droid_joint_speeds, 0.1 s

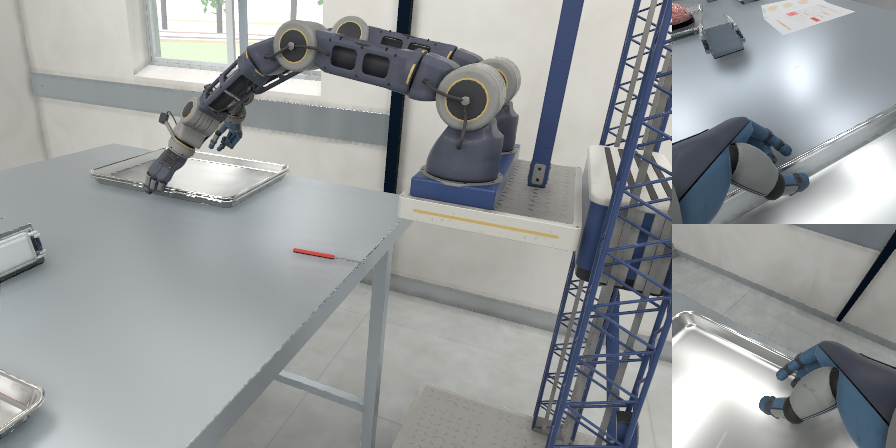R joints -1 73 26 51 116 -48 -30, 948 -48 76, 53 35 -77, 4 -92 -39, 15, tips 12 20 105, 13 58 105, 5 36 63, -8 34 56. L joints 1 73 -2 57 137 -30 -39, 938 218 31, 56 -23 -80, 5 -95 31, 16, tips 12 -19 105, 13 -59 105, 5 -36 63, -9 -34 56. Torso joints 672. Camera 38 1111 436, 37 -84 -38, -91 -42 4

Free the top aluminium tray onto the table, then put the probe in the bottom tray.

[0.00, 0.00, 0.00, 0.00, 0.00, 0.00, 0.00, 0.82, 0.000, 0.000, 0.000, 0.000, 0.000, 0.000, 0.000, 0.000, 0.000, 0.000, 0.000, 0.000, 0.00, 0.01, -0.01, 0.00, 0.00, 0.01, 0.01, 0.91, 0.000, -0.034, 0.000, 0.000, 0.026, 0.000, 0.000, 0.000, 0.000, 0.000, 0.000, 0.000, -0.001]
